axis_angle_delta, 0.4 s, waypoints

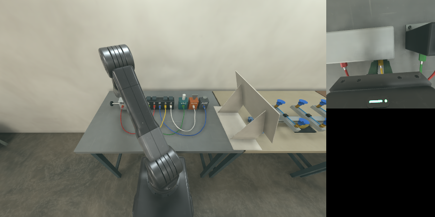R 587 245 56, 16 0 -99, 0 -100 0, 14. Base. Head 0 45. Camera -88 2 707, 71 0 -70, 0 -100 0

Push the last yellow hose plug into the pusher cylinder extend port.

position: 0.7 0.0 0.1; rotation: 0.16 -0.99 0.01 0.6; gripper: 0.0
base: 0.0 0.0 0.0
